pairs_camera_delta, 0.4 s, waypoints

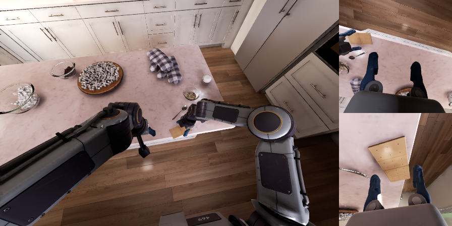R 73 88 663, -28 54 79, 41 81 -41, 72. L -107 84 440, 0 45 89, -99 15 -8, 72. Base. Camera 666, 0 -45 -89

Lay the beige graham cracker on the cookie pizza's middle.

R: position x=-6 y=+13 z=+16 rotation rx=+0.2 ry=+0.0 rz=+0.1 | L: position x=+0 y=+0 z=+0
